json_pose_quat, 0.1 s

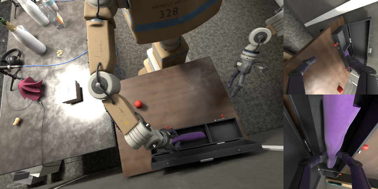R 540 -201 38, 20 47 -86, -98 17 -14, 16, tips 0 -14 145, 0 18 147. L 423 123 107, 52 -46 -72, 56 -46 69, 80, tips 0 48 146, 0 -48 146. Base. Camera 526 -271 797, -34 -1 -94, 35 93 -14
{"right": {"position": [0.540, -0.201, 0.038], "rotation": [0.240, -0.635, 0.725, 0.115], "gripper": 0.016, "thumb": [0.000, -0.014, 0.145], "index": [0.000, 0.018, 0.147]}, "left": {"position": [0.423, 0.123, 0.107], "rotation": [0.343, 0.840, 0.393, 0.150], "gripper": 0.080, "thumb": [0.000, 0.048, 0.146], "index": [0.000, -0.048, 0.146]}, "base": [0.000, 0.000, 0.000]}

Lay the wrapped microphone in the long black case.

{"right": {"position": [0.540, -0.201, 0.028], "rotation": [0.239, -0.635, 0.726, 0.114], "gripper": 0.002, "thumb": [0.000, -0.003, 0.140], "index": [0.000, -0.003, 0.138]}, "left": {"index": [0.000, -0.048, 0.147]}}
